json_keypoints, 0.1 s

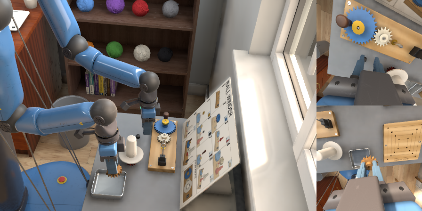R 386 -303 166, 10 -3 -99, 0 -100 3, 21. L 491 -18 63, 0 0 -100, 12 -99 0, 30. Base. Camera 466 -1114 1124, 4 76 -65, 100 -1 6
{"right": {"points": [373.9, -299.7, 285.7, 385.6, -282.9, 165.7, 385.7, -323.6, 166.9]}, "left": {"points": [490.8, -18.5, 183.0, 493.8, -43.1, 63.0, 487.9, 6.1, 63.0]}, "base": [0.0, 0.0, 0.000]}

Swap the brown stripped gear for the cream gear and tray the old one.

{"right": {"points": [373.8, -299.6, 285.7, 385.6, -293.2, 166.1, 385.6, -313.3, 166.7]}, "left": {"points": [467.1, -12.1, 161.7, 470.0, -36.8, 41.7, 464.2, 12.4, 41.7]}, "base": [0.0, 0.1, 0.000]}
